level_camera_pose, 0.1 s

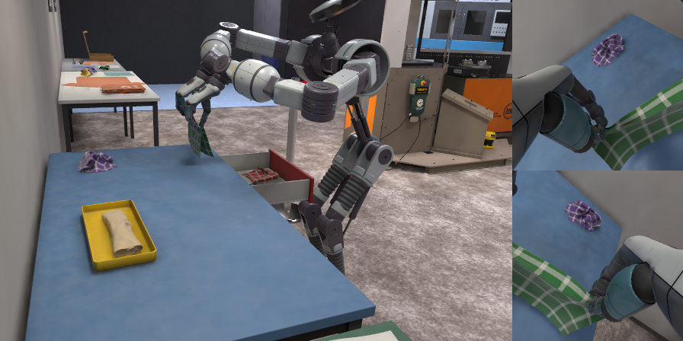R -286 414 1925, -2 99 11, -93 3 -37, 0, tips 20 47 154, 29 64 155, 6 61 154. L -213 413 1725, 3 100 1, 93 -4 37, 0, tips 22 -51 152, 32 -66 154, 5 -65 153. Base. Camera 1433, 1 33 94, 100 -4 0
R428603731498599511407503463000t500500500i500500500m500500500 L447603681503600501593496537000t500500500i500500500m500500500 B500500500

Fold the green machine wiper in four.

R433603733500599511407504463000t505535485i500475489m501492495 L451603683504600501593496537000t503475489i497517492m501507496
